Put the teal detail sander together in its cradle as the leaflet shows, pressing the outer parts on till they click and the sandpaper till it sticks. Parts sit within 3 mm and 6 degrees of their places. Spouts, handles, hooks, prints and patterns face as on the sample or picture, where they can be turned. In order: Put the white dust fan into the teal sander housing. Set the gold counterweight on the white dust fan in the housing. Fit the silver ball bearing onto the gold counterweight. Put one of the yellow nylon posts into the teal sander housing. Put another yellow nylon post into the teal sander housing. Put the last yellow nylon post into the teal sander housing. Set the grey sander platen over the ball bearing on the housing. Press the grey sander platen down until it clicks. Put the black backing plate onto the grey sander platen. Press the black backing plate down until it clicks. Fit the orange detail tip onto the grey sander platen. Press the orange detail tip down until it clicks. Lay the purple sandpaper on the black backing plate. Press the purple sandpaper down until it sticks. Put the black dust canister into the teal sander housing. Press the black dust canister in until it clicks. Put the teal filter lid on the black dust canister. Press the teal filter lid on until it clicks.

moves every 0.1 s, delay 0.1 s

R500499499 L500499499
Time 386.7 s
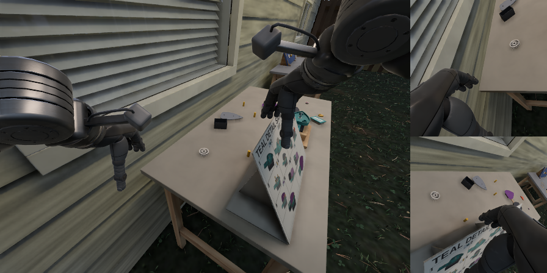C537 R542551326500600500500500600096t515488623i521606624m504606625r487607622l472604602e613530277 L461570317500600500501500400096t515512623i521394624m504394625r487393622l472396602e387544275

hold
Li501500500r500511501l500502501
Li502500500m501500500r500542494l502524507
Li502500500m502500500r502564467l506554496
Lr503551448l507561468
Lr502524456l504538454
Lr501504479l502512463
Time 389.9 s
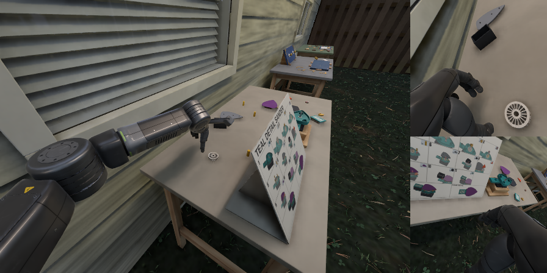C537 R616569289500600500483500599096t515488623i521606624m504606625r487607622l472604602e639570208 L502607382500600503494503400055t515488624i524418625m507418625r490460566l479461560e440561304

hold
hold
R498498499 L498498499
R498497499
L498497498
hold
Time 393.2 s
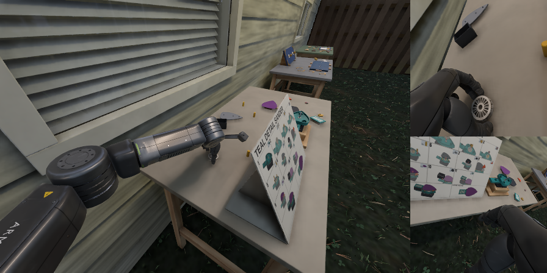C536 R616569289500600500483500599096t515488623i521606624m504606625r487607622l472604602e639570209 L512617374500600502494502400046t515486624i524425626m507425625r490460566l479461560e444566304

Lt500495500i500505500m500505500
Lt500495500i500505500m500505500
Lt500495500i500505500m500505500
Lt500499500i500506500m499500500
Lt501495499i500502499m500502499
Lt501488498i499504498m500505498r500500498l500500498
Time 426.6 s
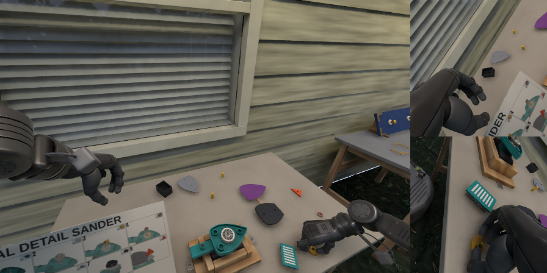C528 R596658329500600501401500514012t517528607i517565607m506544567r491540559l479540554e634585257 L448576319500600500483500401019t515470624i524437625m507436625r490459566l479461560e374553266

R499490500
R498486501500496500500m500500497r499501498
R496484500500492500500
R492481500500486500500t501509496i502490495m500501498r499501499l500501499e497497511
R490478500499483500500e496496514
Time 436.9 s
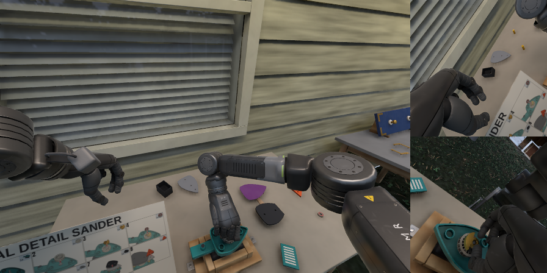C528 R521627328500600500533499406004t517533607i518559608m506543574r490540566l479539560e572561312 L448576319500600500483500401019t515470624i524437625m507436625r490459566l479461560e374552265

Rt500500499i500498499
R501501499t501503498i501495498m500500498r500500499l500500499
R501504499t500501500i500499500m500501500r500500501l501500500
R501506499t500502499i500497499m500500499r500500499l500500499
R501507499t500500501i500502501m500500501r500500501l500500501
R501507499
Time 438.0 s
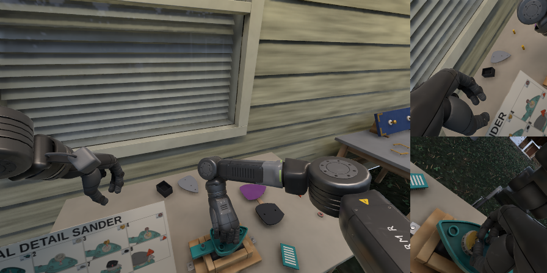C528 R521632328500600500533499406000t518536605i519557606m506544574r490540566l479539560e572564313 L448576319500600500483500401019t515470624i524437625m507436625r490459566l479461560e374552265

R501505499t500500501i500501501l500500499e500499500
R501500499t500503499i500498500m500500498r500500498l500500498
R501498499t501506498i501496499m500500497r500500497l501500497
Ri501495499m500500497
Rm500500497r500500497l501501497
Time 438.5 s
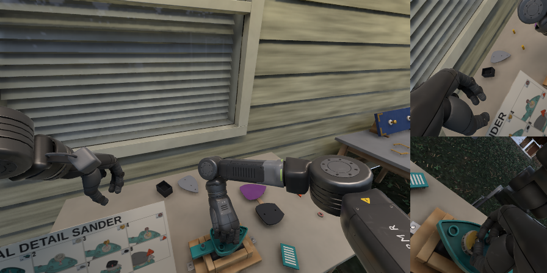C528 R521632328500600500533500406000t518538605i519557606m506544572r490540565l479539558e572563312 L448576319500600500483500401019t515470624i524437625m507436625r490459566l479461560e374552265

Rt500502499i500497499m500500497r500500497
Rt500500501i499500500m500500497r500500497l500500498
R502498499l500500499
R501493499t500501500i501500500m500500501r500500501
R501487499t500500499m500500502l500500501
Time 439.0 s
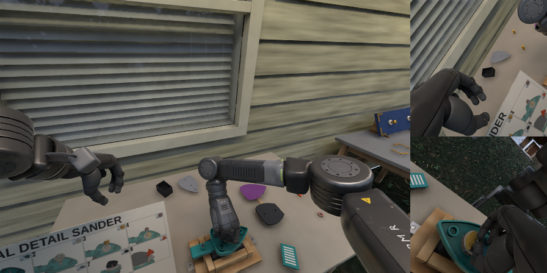C528 R521631328500600500533500406000t518537606i519557607m506544568r490540561l479540555e572563312 L448576319500600500483500401019t515470624i524437625m507436625r490459566l479461560e374552265

R501484499t500499499i500501500
R501485499t500492501i499507501m500500503r500500502l500500502
R501490499m500500503r500500502l500499502
Rt500494501i499506501m500500503r500500502l500499503
R501499499m500500502r500500502l500500502
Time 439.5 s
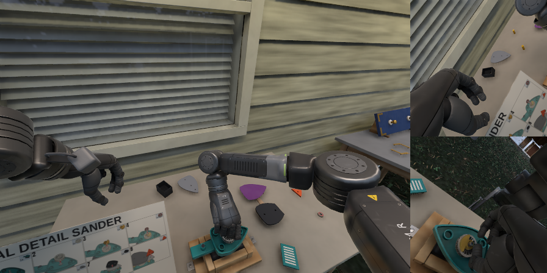C528 R521625328500600500533500406006t518532606i518562608m506544572r491540563l479540557e573560312 L448576319500600500483500401019t515470624i524437625m507436625r490459566l479461560e374552265

Rm500500502l500500502
Rr500500502
R504497500500503500500t499494501i499505500
R509493501500507500500t499493500i499506500
R515489504500512500500e516491496
R520487505500516500500
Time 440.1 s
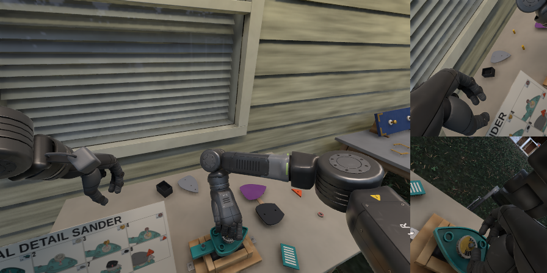C528 R523624328500600500529500404016t517525607i517568608m506544574r491540566l478539559e575560312 L448576319500600500483500401019t515470624i524437625m507436625r490459566l479461560e374552265

R525487507500519500500
R528489507500520500500
R530491508500520500500
R530493509500520500500
R530495509500521500500e526498489
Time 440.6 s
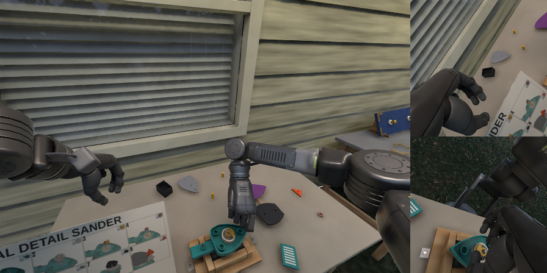C528 R535619332500600500497500400019t517523606i517571608m506544574r491540566l478539559e588557308 L448576319500600500483500401019t515470624i524437625m507436625r490459566l479461560e374552265

R530496509500520500500e525498488
R531496509500520500500e525499487
R531497509500521500500e524501487
R531499509500521500500e523501486
R531500509500520500500e520500487
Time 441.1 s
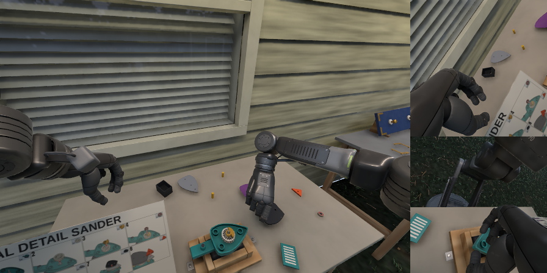C528 R551616337500600500461500408019t517523606i517571608m506544574r491540566l478539559e601556301 L448576318500600500483500401019t515470624i524437625m507436625r490459566l479461560e374552265

R530501509500520500500
R530501508501520500500
R530502509501520500500
R530502509500520500500
R530503509500521500500
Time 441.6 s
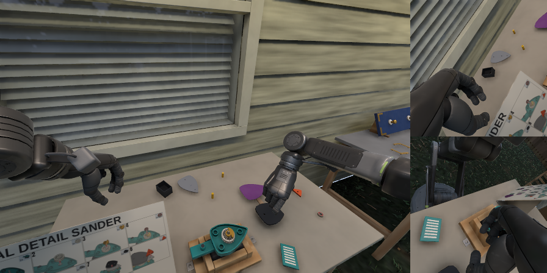C528 R566618342500600500430500428019t517523606i517571608m506544574r491540566l478539559e612558294 L448576319500600500483500401019t515470624i524437625m507436625r490459566l479461560e374552265

R529503508500520500500e514501487
R530504509500520500500e512500488
R529505509500520500500
R529506509501521499500
R528507508501520499500
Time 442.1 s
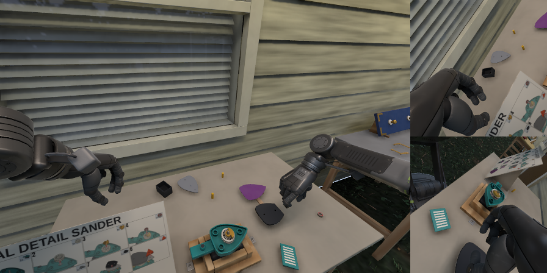C528 R581620347499600500409499458019t517523606i517571608m506544574r491540566l478539559e618560288 L447576319500600500483500401019t515470624i524437625m507436625r490459566l479461560e374552265

R528507508500520500500
R528508509500520500500
R528509509500520500500
R527510509501520500500
R527511508501520500500e506501493
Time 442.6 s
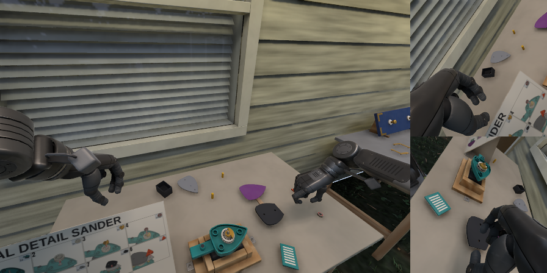C528 R596625352500600499400500494019t517523606i517571608m506544574r491540566l478539559e623563283 L447576319500600500483500401019t515470624i524437625m507436625r490459566l479461560e373552265

R527512508500520500500e505503492
R526513508500521499500e505505494
R525515508500521499500e505508492
R524514508501520500500e504506494
R523518507501520500500
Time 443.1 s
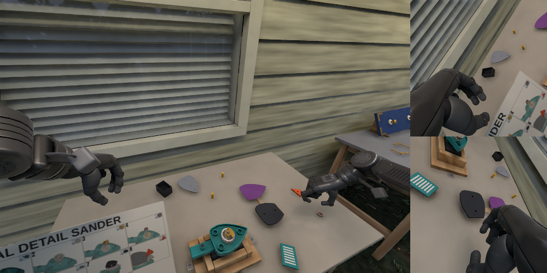C528 R610632357500600500405500531019t517523606i517571608m506544574r491540566l478539559e625565279 L447576319500600500483500401019t515470624i524437625m507436625r490459566l479461560e373552265

R522519507501520500500
R521520507500520500500
R520521507500520500500
R518524507500520499500
R516524505500518499500
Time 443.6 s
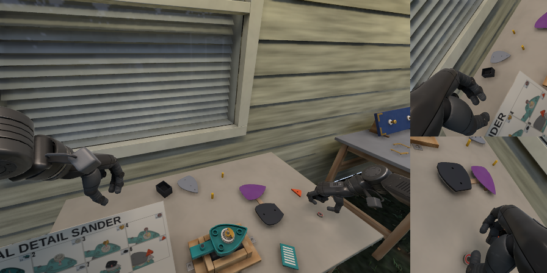C528 R621643361499600500422500562019t517523606i517571608m506544574r491540566l478539560e626570278 L447576319500600500483500401019t515470624i524437625m507436625r490459566l479461560e373552265

R510520503501513500500
R505512501501508500500
R501505500
hold
hold
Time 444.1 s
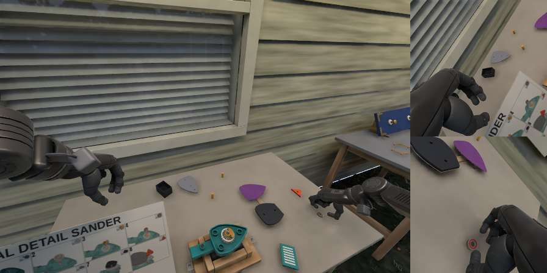C528 R627652363499600500436500577019t517523606i517571608m506544574r491540566l478539559e626575277 L447576319500600500483500401019t515470624i524437625m507436625r490459566l479461560e373552265

hold
hold
hold
R499498499
hold
R499498500
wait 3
R499506500
R499514500
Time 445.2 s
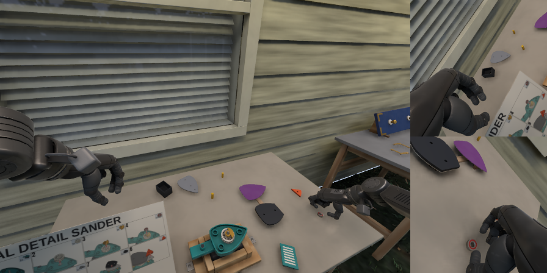C528 R626651363500600500436500577019t517523606i517571608m506544574r491540566l478539559e626575278 L447576319500600500483500401019t515470624i524437625m507436625r490459566l479461560e373552265

R499517500e495515503
R499514500e496513501
R500508499e497508500
hold
hold
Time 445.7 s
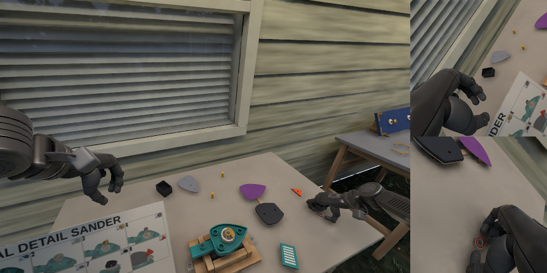C528 R626658363499600500436499577019t517523606i517570607m506544574r491540566l478539560e624580279 L447576319500600500483500401019t515470624i524437625m507436625r490459566l479461560e373552265

hold
hold
Rt501505500i500496500
hold
Ri501495500
Ri500496501
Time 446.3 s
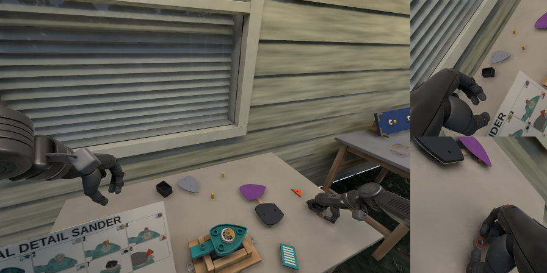C528 R626658363499600500436499577015t517526606i517568607m506544574r491540566l478539560e624580279 L447576319500600500483500401019t515470624i524437625m507436625r490459566l479461560e373552265

Rt500502500i500496501
Rt500502500i500496500
Rt500503500i500495500
Rt500499500i500500501
Rt500501499i500499499m500500499r500500499
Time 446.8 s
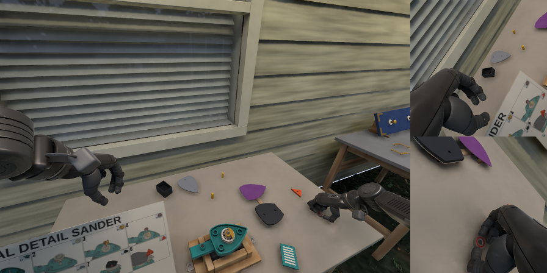C528 R626658363500600500436499577009t517529606i518563607m506544574r491540566l478539560e624580279 L447576319500600500483500401019t515470624i524437625m507436625r490459566l479461560e373552265

Rt501504498i501497498m500500497r500500497l501501498
Rt501506498i501495498
Rm500500497r500500497l501501497
Rt500505498i501494498m500500497r500500497
Rm500500497l500500498
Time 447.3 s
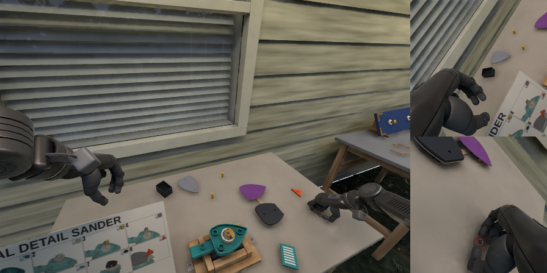C528 R626658363500600500436499577008t518530606i518563607m507544571r491540563l479540557e624580279 L447576319500600500483500401019t515470624i524437625m507436625r490459566l479461560e373552265

Rm500500497r499500497l500500498
Rm500500497l500500498
Ri501493498m500500497r500500497l500500498
hold
Rm500500497r500501498l500501498
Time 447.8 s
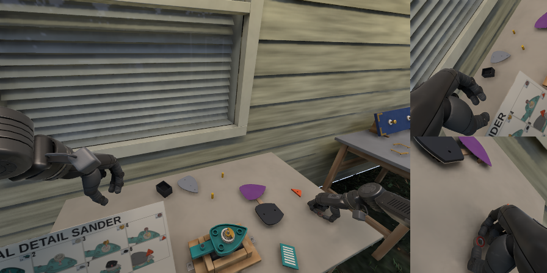C528 R626658363500600500436499577008t518531606i518563607m507544566r490540559l479540554e624580279 L447576319500600500483500401019t515470624i524437625m507436625r490459566l479461560e373552265

R500500499
R499495499
R498488499m500501499r500501499l500501498
R493479498
R487472495
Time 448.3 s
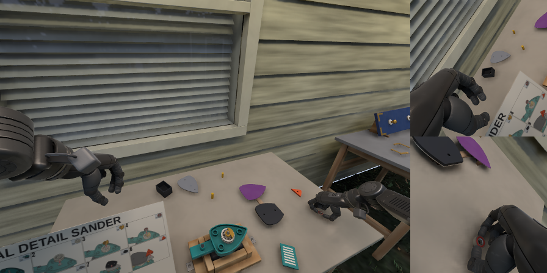C528 R626655363500600500436500577008t518531606i518563608m507544563r490541557l478542551e624579278 L447576319500600500483500401019t515470624i524437625m507436625r490459566l479461560e373552265

R475466491r499501499
R466461488501500499500
R457462485
R453466484501500500500e511479480
R449472483e507482486
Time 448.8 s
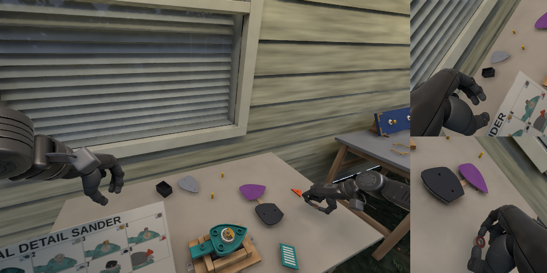C528 R608636357501600502436499577008t518531606i518563608m507545563r490542556l478542551e633566266 L447576319500600500483500401019t515470624i524437625m507436625r490459566l479461560e373552265

R448476482e504485492
R446479482500500500500
R446482482
R445485481501500500500
R445488481
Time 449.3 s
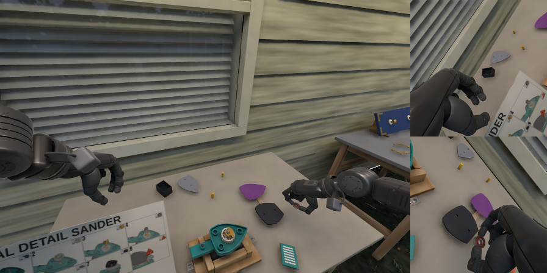C528 R583627349501600503436499577008t518531606i518563608m507545563r490542556l478542551e634560264 L447576319500600500483500401019t515470624i524437625m507436625r490459566l479461560e373552265

R445490481
R444491482e490492519
R444493482e487489524
R445495482501500500500
R445498481
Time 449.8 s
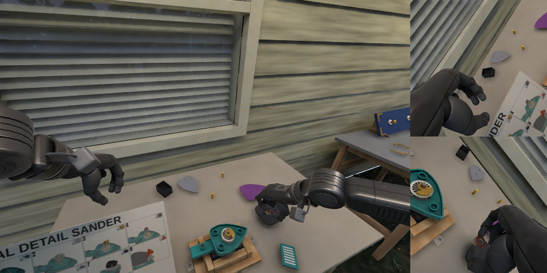C528 R555623340502600503436498577008t518531606i518563608m507545563r490542556l478542551e630556271 L447576319500600500483500401019t515470624i524437625m507436625r490459566l479461560e374552265

R444499481
R445503481
R448506482
R460510486501500500500e472506529
R473512490
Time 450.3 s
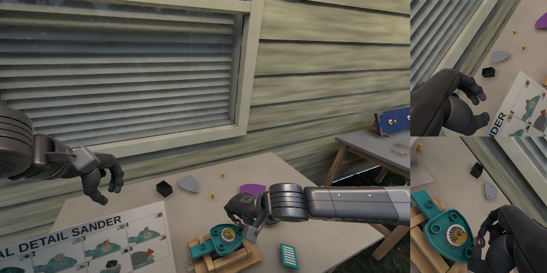C528 R527624330502600504436498577008t518531606i518563608m507545563r490542556l478542551e618557288 L448576319500600500483500401019t515470624i524437625m507436625r490459566l479461560e374552265

R487509495
hold
hold
hold
hold
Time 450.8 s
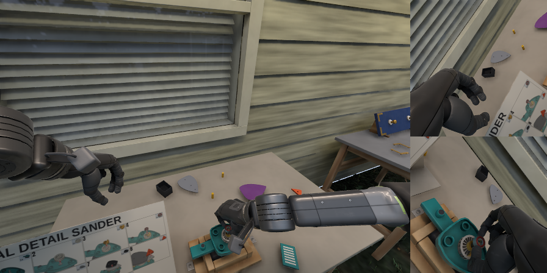C528 R522627329502600505436497577008t518531606i518563608m507545563r490542556l478542551e612559294 L448576319500600500483500401019t515470624i524437625m507436625r490459566l479461560e374552265

hold
hold
R502500500
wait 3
R501503498501501500500t499504498i501493496r500501500
R501506497501501501500
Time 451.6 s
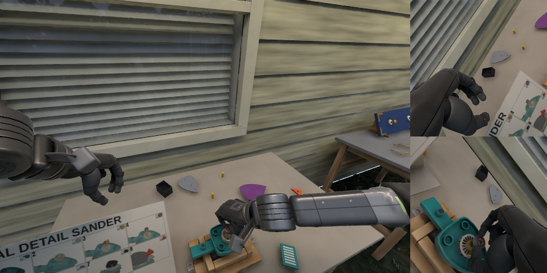C528 R522628329502600505436497577008t518531606i518563608m507545563r490542556l478542551e613559294 L448576319500600500483500401019t515470624i524437625m507436625r490459566l479461560e374552265

R501507497
R500506498
hold
hold
hold
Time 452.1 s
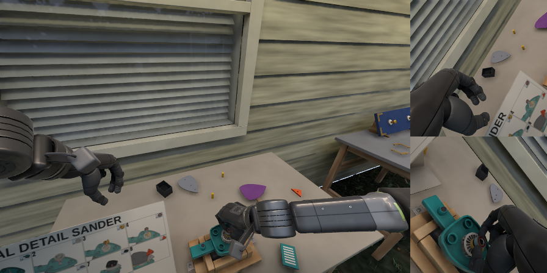C528 R522630328501600506437496577007t517531605i518562607m507545563r490543556l478542551e613562294 L448576319500600500483500401019t515470624i524437625m507436625r490459566l479461560e374552265

R501498499t501502500i501495498
R501494499t500501500i500498499
R501491499t500499500i500501500
R501490499t500499500
R500492499t500498499i500502499
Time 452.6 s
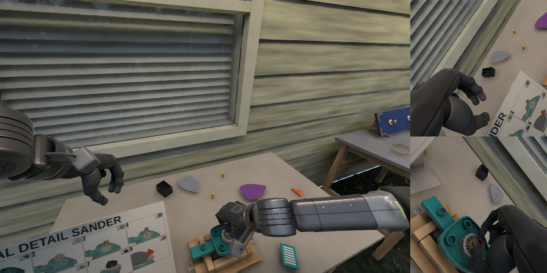C528 R522629328501600506437496577008t517531607i518563608m507545563r490543556l478542551e613561293 L448576319500600500483500401019t515470624i524437625m507436625r490459566l479461560e374552265

Rt500497500i500503500m500499504r500500503l500499503
Rt500497500m500498507r500499504
Ri500502500m500498507r501497505l501498506
Rm500500506r500498505l501499503
R501499500499500500500t500505500i500495500m500501505r500499506l501498506
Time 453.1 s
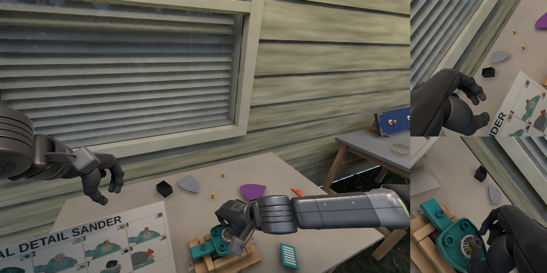C528 R522627328501600506437496577012t517527606i518566607m507543569r490541560l478541554e613560293 L448576319500600500483500401019t515470624i524437625m507436625r490459566l479461560e374552265

R502499500498500501500
R502499501497500501500
R502500501496500501500i500495500
R501499501496500501500
Rt500501500i500496500
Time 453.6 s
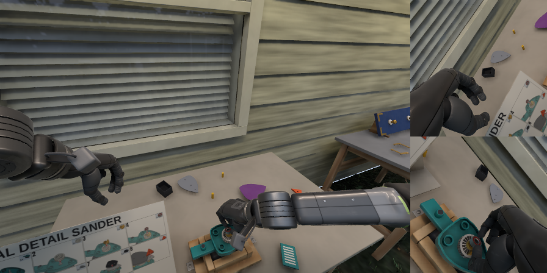C528 R523627329500600502437499577005t517532606i518561608m507543574r490540566l479539560e613559293 L448576319500600500483500401019t515470624i524437625m507436625r490459566l479461560e374552265

Rt500503500i500498500
hold
Rt500499500
Rt501502499i501497499m500500499r500500499l500501499
Rt501505497i501494497m500500497r500500497l501500497
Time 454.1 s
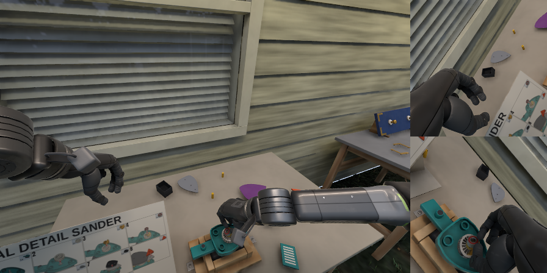C528 R523627329500600500437500577001t517535606i518557608m507543574r490540566l479539560e613559293 L448576319500600500483500401019t515470624i524437625m507436625r490459566l479461560e374552265

Rt500501500i500501500m500500501r500500501l501500500
Rt500501500i499500500m500500501r500500501l500500501
Rt499499502i499503502
Rt500500501
R501500499
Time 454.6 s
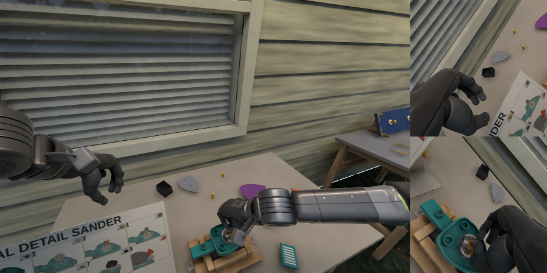C528 R523627329500600500437500577000t518537605i519556607m507543574r490540566l479539560e613559293 L448576319500600500483500401019t515470624i524437625m507436625r490459566l479461560e374552265

R501503499i500501500
R501507499
R501509499
R501509499e499503501
R501509499
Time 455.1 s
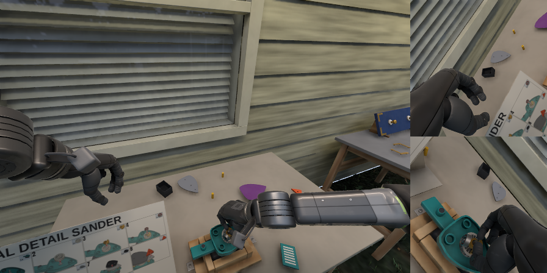C528 R523630329500600500437500577000t518536606i519557608m507543574r490540566l478539560e613561293 L448576319500600500483500401019t515470624i524437625m507436625r490459566l479461560e374552265

R501508499
hold
R502504498
R501498499t500502500i500498500m500500499r500500499l500500499
R500492500t501505498i501495498m500500497r500500497l501500497
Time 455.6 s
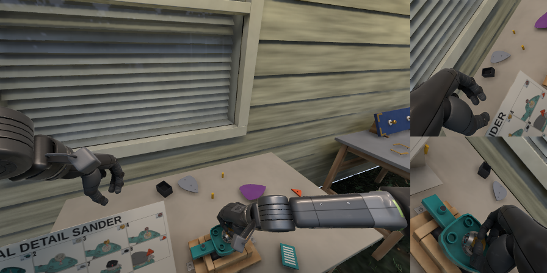C528 R523632329499600501437499577000t518537605i519557607m507543574r490540566l478539560e613562293 L448576319500600500483500401019t515470624i524437625m507436625r490459566l479461560e374552265

R500492500t501506497i501493497
R500495500t501504498i501496498m500500497r500500497l501501497
Ri500499500m500500497r500500497l501500497
Rt499496503i499505503m499500502r500500502l500500502
Rt499496502m499500502r500500502l500500502
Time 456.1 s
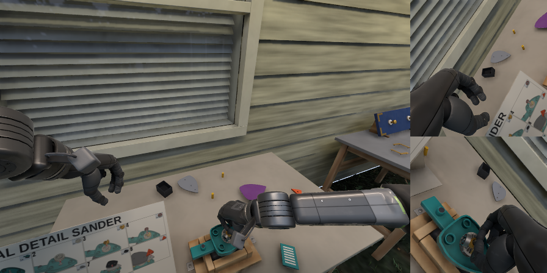C528 R523630329500600500437500577000t518540604i519553605m507544570r490540562l479540556e613560293 L448576319500600500483500401019t515470624i524437625m507436625r490459566l479461560e374552265

R501495499t499491503i498509502m500501503r500499503l500499503
R501489499t500491501i499508500m500500502r500500502l500500502
R501485499t500493501m500500502r500500502
R500484499t500497499
R500488500i500501500m500500501
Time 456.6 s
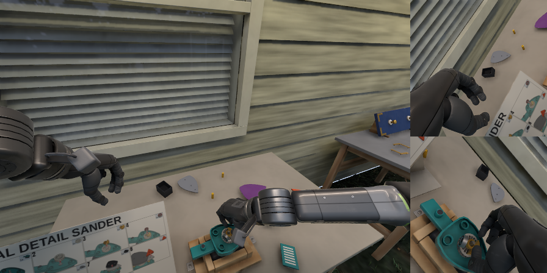C528 R523626329500600500437500577008t517530607i518563608m506544573r490540565l479539559e614558293 L448576319500600500483500401019t515470624i524437625m507436625r490459566l479461560e374552265

R501494500
R501498500
hold
hold
R500499499503499497500t500496500i500504500
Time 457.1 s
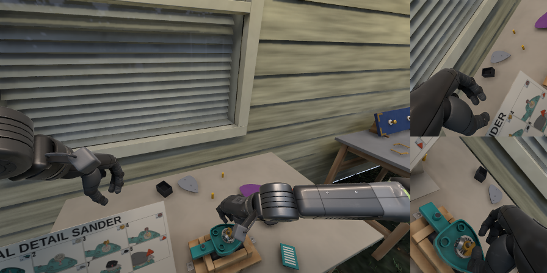C528 R523623329500600500437500577009t517530606i518564608m506544574r490540566l479539559e614557292 L448576319500600500483500401019t515470624i524437625m507436625r490459566l479461560e374552265

R499500498506499494500t499494500i499506500
R498500497509498490500t499494501e488493510
R498500496511498488500i499503500
R497500496513498487500t500499500
R497501495513498486500
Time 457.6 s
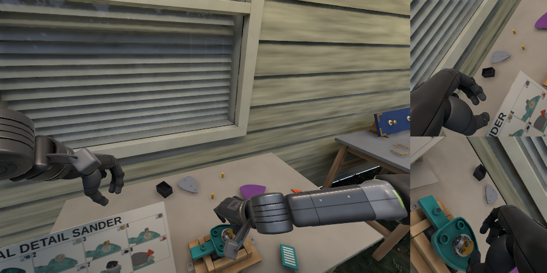C528 R523624329514598514434499575019t517523607i517570608m506544574r490540566l479539559e609555296 L448576319500600500483500401019t515470624i524437625m507436625r490459566l479461560e374552265

R498501496513498486500
R498500496513498486500
R498501496513498486500e470497516
R498501496513498486500e469495516
R498501496513498486500
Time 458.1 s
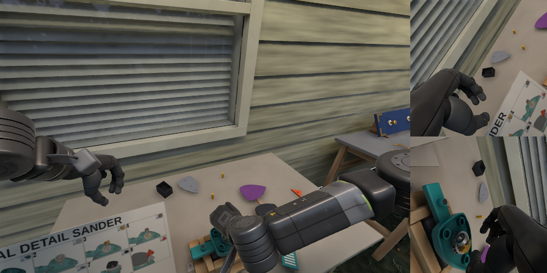C528 R522624328537586537431498573019t517523606i517570608m506544574r490540566l479539559e596554304 L448577319500600500483500401019t515470624i524437625m507436625r490459566l479461560e374553265

R498502496513498486500
R498500497514497487500
R499502496513497487500
R500502496513498486500
R499502496512498487500
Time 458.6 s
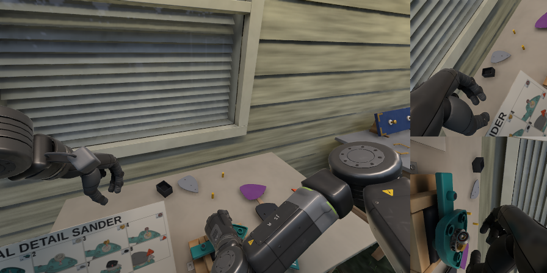C528 R522624327553564556428499569019t517523606i517570608m506544574r490540566l479539559e579554311 L448576319500600500483500401019t515470624i524437625m507436625r490459566l479461560e374552265

R499501497510498489500
R500501498508499492500e476502503
hold
hold
R501499499500500500500
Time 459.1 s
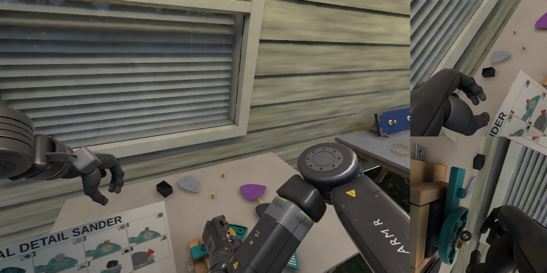C528 R521624326560547565426500568019t517523606i517570608m506544574r490540566l479539559e566556313 L448576319500600500483500401019t515470624i524437625m507436625r490459566l479461560e374552265

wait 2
R501507500e503514500
R501513499e505524500
R502515499e506525500
R501511500e502518499
R501507499e501512499
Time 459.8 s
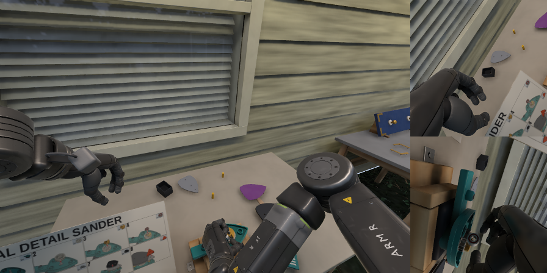C528 R521628326560547565426500568019t517523606i517570608m506544574r490540566l479539560e568563313 L448576319500600500483500401019t515470624i524437625m507436625r490459566l479461560e374552265

hold
hold
R501499500
hold
Rt501505500i501495500
hold
